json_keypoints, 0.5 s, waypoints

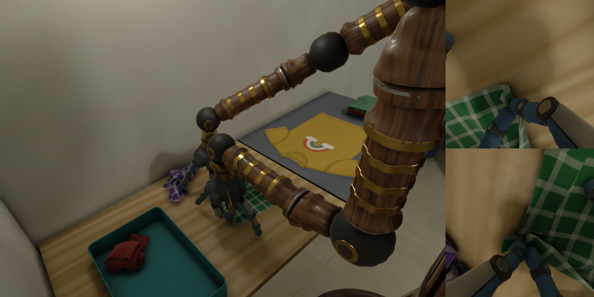R 680 166 35, 4 3 -100, -84 55 -2, 0, tips 0 -2 180, 115 0 177, 6 14 180, -123 0 175. L 505 234 37, 0 0 -100, -27 96 0, 0, tips 0 -4 174, 116 0 177, 0 -21 174, -129 0 171. Base. Camera -43 625 778, 67 -48 -57, -63 -78 -8
{"right": {"points": [674.9, 162.8, 154.7, 688.5, 160.5, 35.1, 671.8, 171.5, 34.6], "thumb": [0.0, -1.9, 180.0], "index": [115.1, 0.0, 177.2], "middle": [5.8, 13.6, 179.7], "ring": [-122.6, 0.0, 175.0]}, "left": {"points": [505.2, 233.3, 156.7, 502.5, 243.4, 36.7, 507.9, 224.1, 36.6], "thumb": [0.0, -4.0, 174.0], "index": [115.9, -0.3, 177.2], "middle": [0.1, -20.9, 173.6], "ring": [-129.0, 0.0, 171.1]}, "base": [0.0, 0.0, 0.000]}

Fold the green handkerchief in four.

{"right": {"points": [674.5, 168.0, 153.8, 689.9, 167.5, 34.3, 673.4, 178.8, 33.8], "thumb": [0.0, 33.3, 155.2], "index": [115.1, 0.0, 177.5], "middle": [0.2, -31.7, 141.5], "ring": [-128.7, 0.0, 170.7]}, "left": {"points": [504.5, 235.3, 155.8, 501.1, 245.0, 35.9, 507.9, 225.8, 35.8], "thumb": [0.0, -26.2, 155.9], "index": [116.2, -0.3, 177.0], "middle": [0.0, 11.4, 151.5], "ring": [-129.3, 0.0, 170.5]}, "base": [0.1, -0.2, 0.000]}
